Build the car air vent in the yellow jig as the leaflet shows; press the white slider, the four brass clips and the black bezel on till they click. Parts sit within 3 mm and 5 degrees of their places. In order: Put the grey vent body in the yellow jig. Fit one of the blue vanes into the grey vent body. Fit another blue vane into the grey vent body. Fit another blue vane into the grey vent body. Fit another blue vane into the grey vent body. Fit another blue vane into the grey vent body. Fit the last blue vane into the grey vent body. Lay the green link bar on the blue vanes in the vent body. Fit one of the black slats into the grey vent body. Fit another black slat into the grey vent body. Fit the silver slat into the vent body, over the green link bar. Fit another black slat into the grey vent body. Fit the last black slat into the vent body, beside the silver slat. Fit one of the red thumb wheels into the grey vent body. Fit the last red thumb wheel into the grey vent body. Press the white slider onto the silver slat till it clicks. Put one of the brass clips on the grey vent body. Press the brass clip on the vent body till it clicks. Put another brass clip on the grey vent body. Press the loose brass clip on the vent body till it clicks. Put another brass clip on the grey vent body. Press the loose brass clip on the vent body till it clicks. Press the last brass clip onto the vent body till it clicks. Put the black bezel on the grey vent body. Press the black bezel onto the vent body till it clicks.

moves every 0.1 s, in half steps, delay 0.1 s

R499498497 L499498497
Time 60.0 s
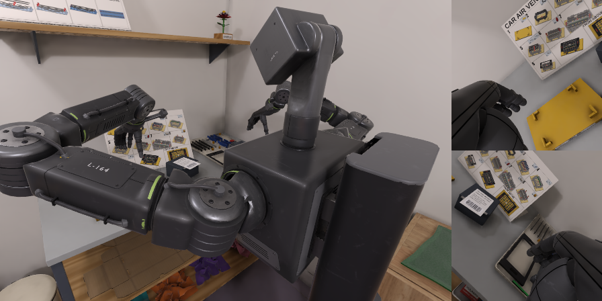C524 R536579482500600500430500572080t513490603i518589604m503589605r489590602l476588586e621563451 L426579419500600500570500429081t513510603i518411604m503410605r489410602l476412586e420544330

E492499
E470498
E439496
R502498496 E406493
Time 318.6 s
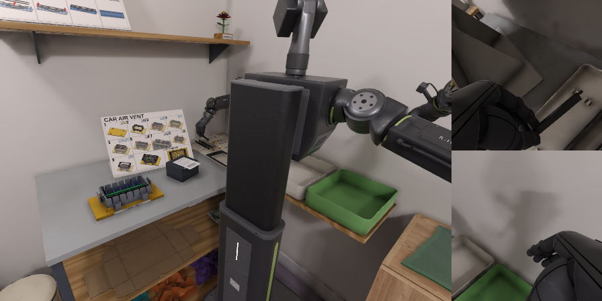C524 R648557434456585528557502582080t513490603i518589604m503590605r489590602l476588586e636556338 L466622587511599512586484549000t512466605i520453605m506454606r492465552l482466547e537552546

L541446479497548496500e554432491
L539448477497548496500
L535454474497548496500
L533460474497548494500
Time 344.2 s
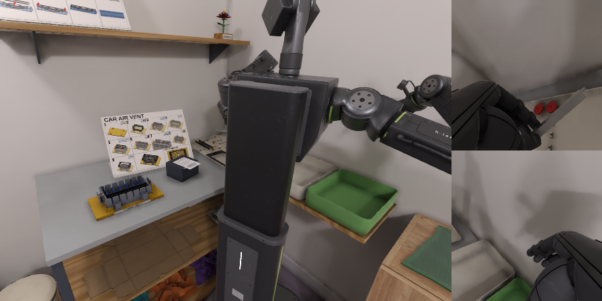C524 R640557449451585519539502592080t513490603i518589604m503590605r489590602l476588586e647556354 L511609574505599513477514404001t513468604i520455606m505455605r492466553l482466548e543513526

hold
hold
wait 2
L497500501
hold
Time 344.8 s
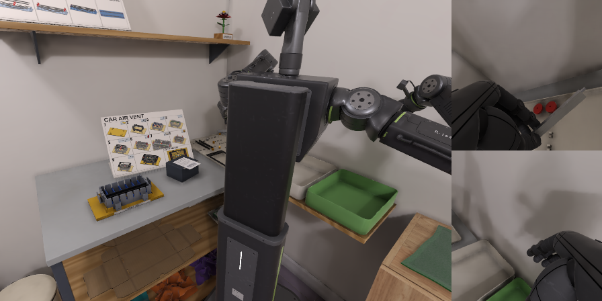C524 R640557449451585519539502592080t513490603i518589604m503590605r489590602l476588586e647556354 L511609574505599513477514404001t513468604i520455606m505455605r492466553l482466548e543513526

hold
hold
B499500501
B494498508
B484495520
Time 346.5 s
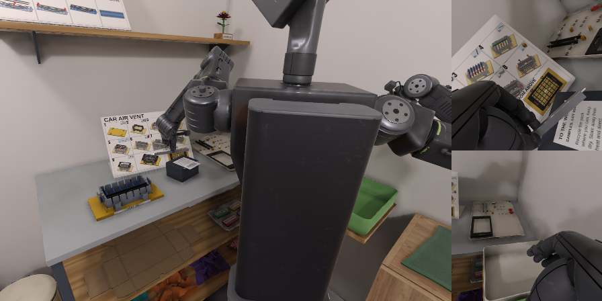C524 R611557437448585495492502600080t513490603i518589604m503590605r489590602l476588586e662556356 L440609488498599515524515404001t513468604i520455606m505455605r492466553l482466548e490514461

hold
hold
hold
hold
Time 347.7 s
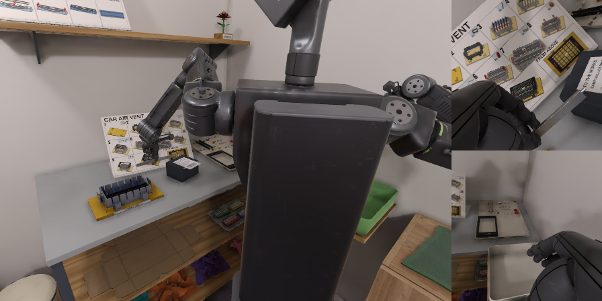C524 R610557437448585493490502599080t513490603i518589604m503590605r489590602l476588586e663556356 L423614474505600508543505410001t513468604i520455606m505455605r492466553l482466548e474515456

L430530391478466512500e473536503
L442530393477470516500e487544507
L453530405479474516500e494548508
L461532425487482512500e484548504
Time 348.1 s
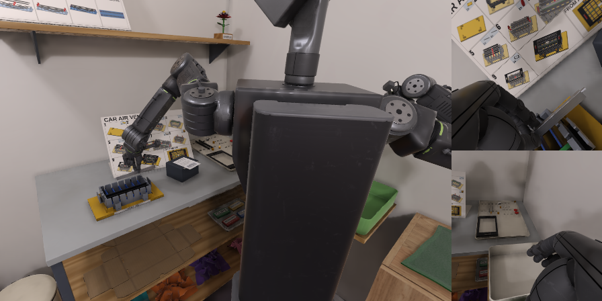C524 R610557437448585493490502599080t513490603i518589604m503590605r489590602l476588586e663556356 L410619456501600497560497420001t513468604i520455606m505455605r492466553l482466548e466520456

L470532446
L480524469
hold
L496504493499500501500
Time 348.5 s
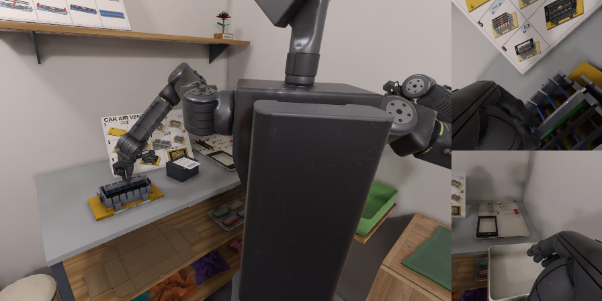C524 R610557437448585493490502599080t513490603i518589604m503590605r489590602l476588586e663556356 L404625445497600491566495425001t513468604i520455606m505455605r492466553l482466548e463528456

L500500497
hold
hold
L499502501500502500500
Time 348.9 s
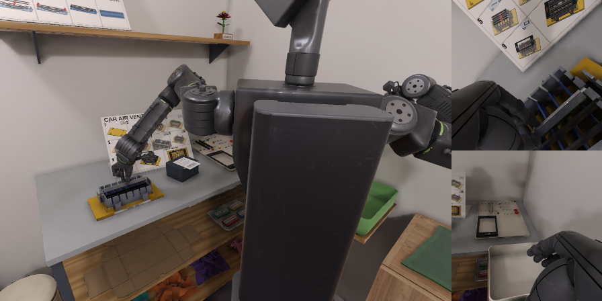C524 R610557437448585493490502599080t513490603i518589604m503590605r489590602l476588586e663556356 L404625445496599490566495425001t513468604i520455606m505455605r492466553l482466548e463528456

L498506504
L497510506501502499500
L496512504
L494516505
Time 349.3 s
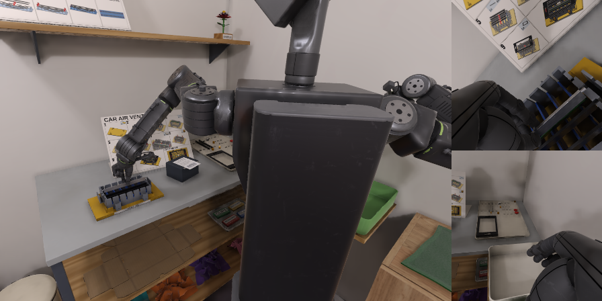C524 R610557437448585493490502599080t513490603i518589604m503590605r489590602l476588586e663556356 L403626446496599490566495425001t513468604i520455606m505455605r492466553l482466548e463529456

L493520507
L493520510
L493518507
L494512505
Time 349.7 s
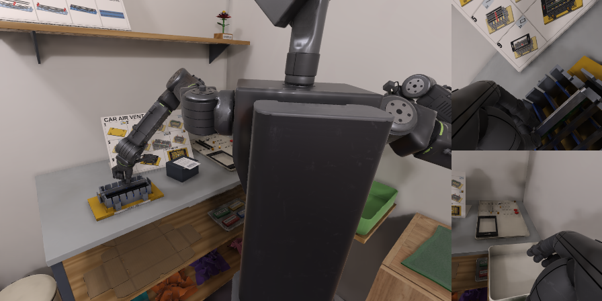C524 R610557437448585493490502599080t513490603i518589604m503590605r489590602l476588586e663556356 L402629447497600491565495425001t513468604i520455606m505455605r492466553l482466548e462532456

L496508504
L497504500500500500500
L499502499
Lt501497500
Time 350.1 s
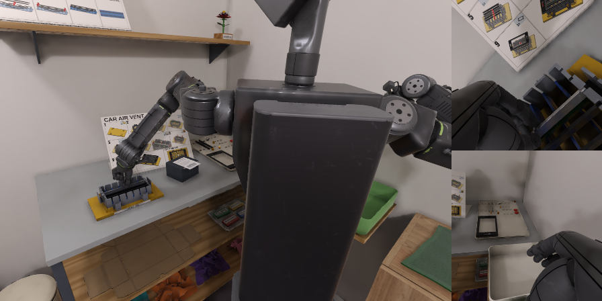C524 R610557437448585493490502599080t513490603i518589604m503590605r489590602l476588586e663556356 L402631448497600491565495424001t513469604i520456606m505455605r492466553l482466548e461534456

hold
hold
hold
Lt500499500
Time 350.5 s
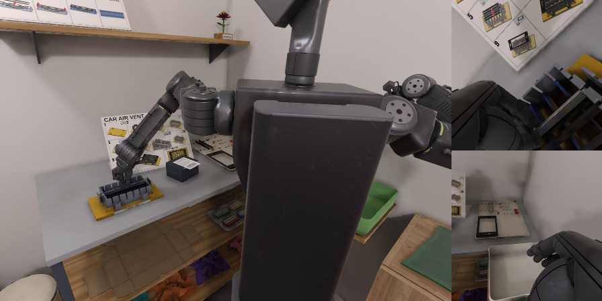C524 R610557437448585493490502599080t513490603i518589604m503590605r489590602l476588586e663556356 L402631448497600491565495424001t513469605i520456606m505455605r492466553l482466548e461534456

Lt500500499i500501500m500500501
Lt500501500i500499500m500499500
Lt500502500i500498500m500498500
Lt500503500i500497500m500497500
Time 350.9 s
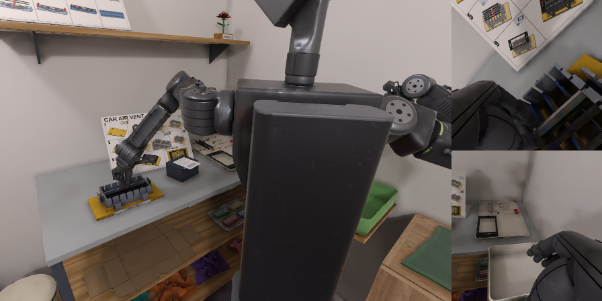C524 R610557437448585493490502599080t513490603i518589604m503590605r489590602l476588586e663556356 L402631448497600491565495424002t513470605i521455606m505455605r492466553l482466548e461534456

Lt500503500i500496500m500496500
Li500494500m500496500r500500501l500500501
Lt500501500i500496500
Lr500500502l500500501
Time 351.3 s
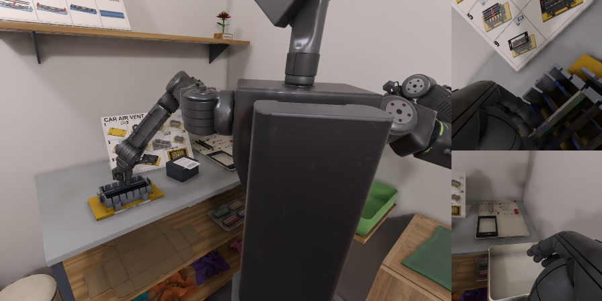C524 R610557437448585493490502599080t513490603i518589604m503590605r489590602l476588586e663556356 L402631448497600491565495424010t513473605i520450606m505450605r492466554l482466548e461534456

Ll500500501
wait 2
L501490499501500499500
L503474497503502497500e494468497
L506462497506502492500
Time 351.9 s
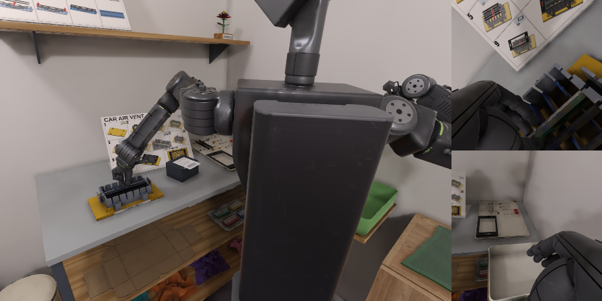C524 R610557437448585493490502599080t513490603i518589604m503590605r489590602l476588586e663556356 L402631448497600491565495424011t513473605i520449606m505449605r492466555l482466549e461533456

L509458495509502489500
L509466495509502489500
L506480495506502492500
hold
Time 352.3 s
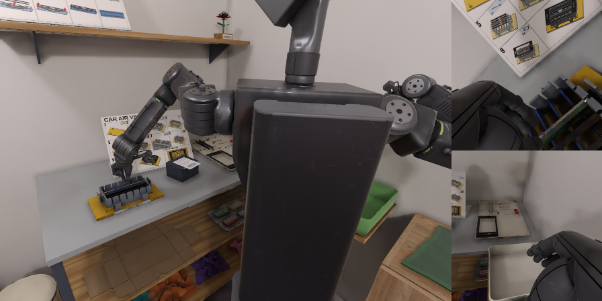C524 R610557437448585493490502599080t513490603i518589604m503590605r489590602l476588586e663556356 L403625448501600495564495423011t513473605i520449606m505449605r492466555l482466549e459526454

hold
hold
L508482512
L522466524501502501500
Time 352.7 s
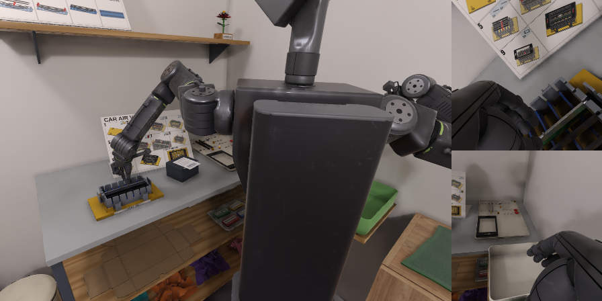C524 R610557437448585493490502599080t513490603i518589604m503590605r489590602l476588586e663556356 L403624447503600496564495423011t513473605i520449606m505449605r492466555l482466549e458525454

L540458531504510504500
L557460535509520510500
L569466537512530513500e567486514
L575472537515536516500e566492513
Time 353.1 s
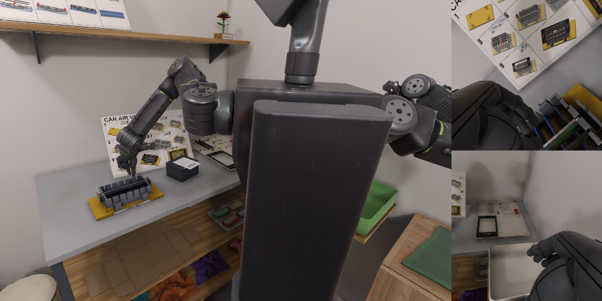C524 R610557437448585493490502599080t513490603i518589604m503590605r489590602l476588586e663556356 L409618452501600498560498420011t513473605i520449606m505449605r492466555l482466549e465521455

L569474534518538516500
L554476532518540516500
L524472535509542513500e513488499
L494470535501542510500e483470491
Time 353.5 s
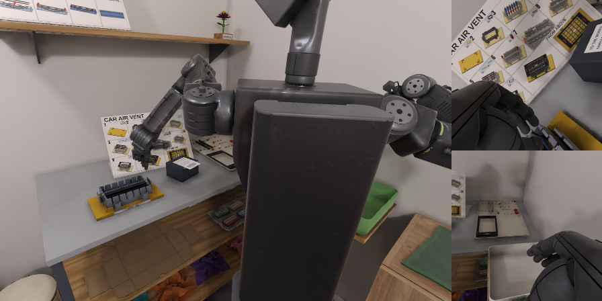C524 R610557437448585493490502599080t513490603i518589604m503590605r489590602l476588586e663556356 L420613459491599508541511409011t513473605i520449606m505449605r492466555l482466549e476520457

L472470531494538505500e469468487
L462474521493530504500e468480489
L468482510494518503500
L481490503
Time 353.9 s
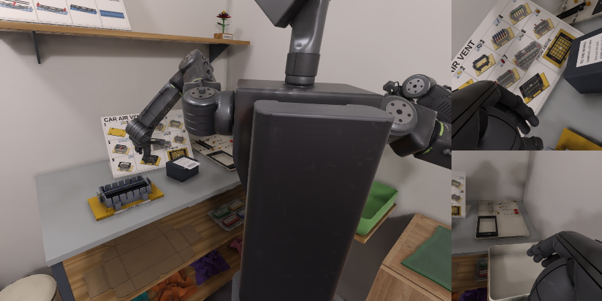C524 R610557437448585493490502599080t513490603i518589604m503590605r489590602l476588586e663556356 L418608465489599509519511402011t513473605i520449606m505449605r492466555l482466549e473516456

hold
hold
hold
hold
B503501497
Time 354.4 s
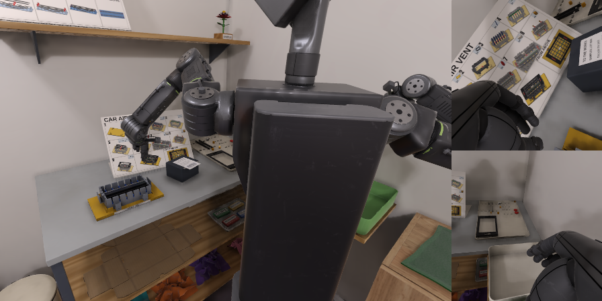C524 R610557437448585493490502599080t513490603i518589604m503590605r489590602l476588586e663556356 L416607465488599508516510402011t513473605i520449606m505449605r492466555l482466549e471516456

B510503487
B521505473
B532508459
B541510448
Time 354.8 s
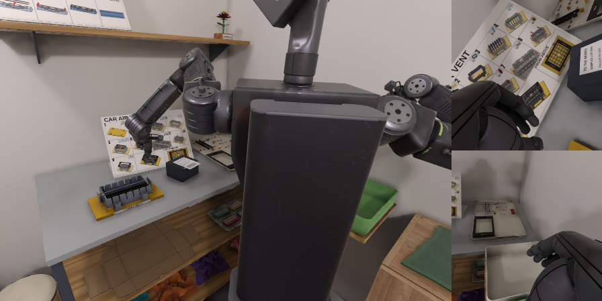C524 R612557437448585496494501600080t513490603i518589604m503590605r489590602l476588586e662556356 L419607474489599509512511401011t513473605i520449606m505449605r492466555l482466549e474516463

B547511439
B552512433
B555513429
B555512429
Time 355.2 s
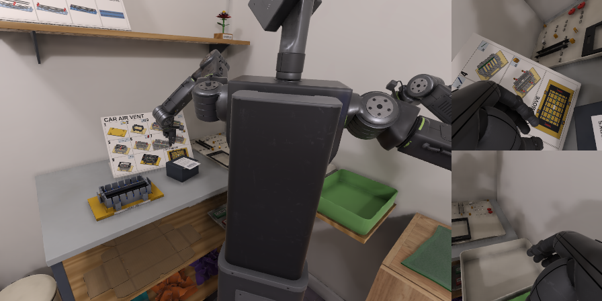C524 R623557445448585506514502599080t513490603i518589604m503590605r489590602l476588586e654556354 L442607520491599511491510401011t513473605i520449606m505449605r492466555l482466549e497516501

B553512432
B548511439
B541510448
B531508459
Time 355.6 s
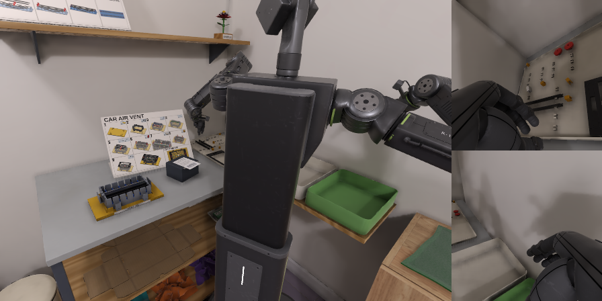C524 R636557449450585516534502594080t513490603i518589604m503590605r489590602l476588586e648556353 L473608559493599512472510405011t513473605i520449606m505449605r492466555l482466549e522515528

B521505472
B510502486
hold
hold
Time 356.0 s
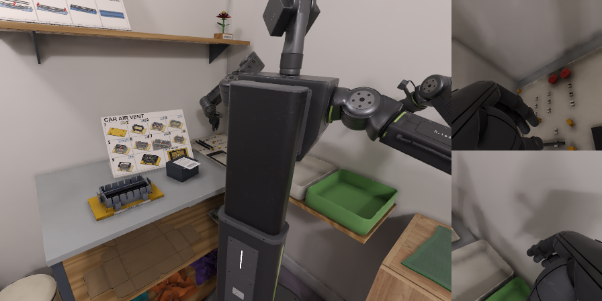C524 R641557450451585520540502592080t513490603i518589604m503590605r489590602l476588586e646556353 L486608570494599513465510407011t513473605i520449606m505449605r492466555l482466549e529515534

hold
hold
hold
hold
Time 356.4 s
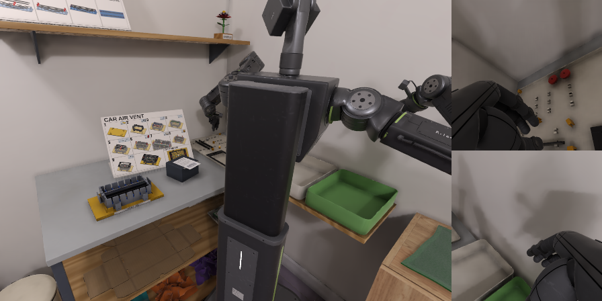C524 R640557449451585520540502592080t513490603i518589604m503590605r489590602l476588586e647556353 L486607570494599513465510407011t513473605i520449606m505449605r492466555l482466549e529516534

hold
hold
L489514513496510501500
L481532532491522501500
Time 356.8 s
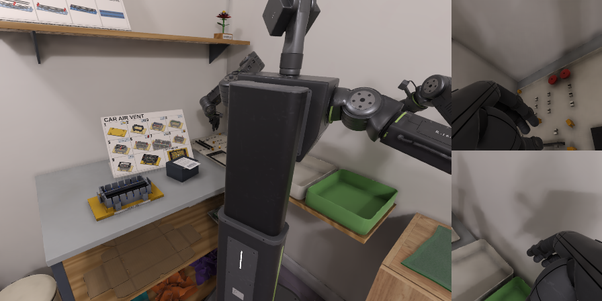C524 R641557449451585520540502592080t513490603i518589604m503590605r489590602l476588586e647556353 L486607570494599513465510407011t513473605i520449606m505449605r492466555l482466549e529516534

L472548548486532504500
L468556555484538505500
L465558556484542505500
L468556555484542505500
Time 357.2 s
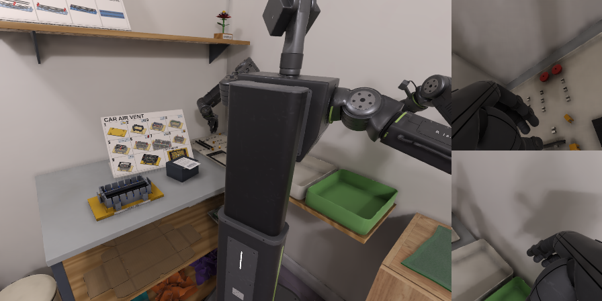C524 R641557449451585520540502592080t513490603i518589604m503590605r489590602l476588586e647556353 L482615578494600506448502415011t513473605i520449606m505449605r492466555l482466549e521527538

L468554555485538508500
L470554555484534510500e445576507
L472556560484530512500e441578502
L474554561485526514500
